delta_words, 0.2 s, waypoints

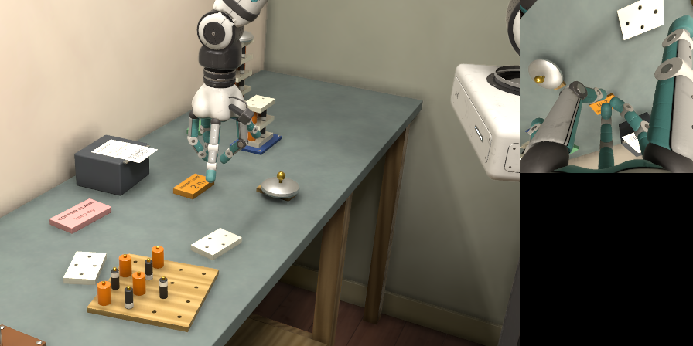R -54 554 1236, 0 100 1, -93 0 36, 11, tips 0 -13 143, 110 -36 132, 8 11 144, -9 11 144, -111 -36 130. Camera 673, 2 43 90, 100 -5 0

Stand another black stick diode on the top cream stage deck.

R left 11 down 5 near 54 tipnear 1 ccw 1 open 10t500495503i502499498m503504503r497504503l498500499
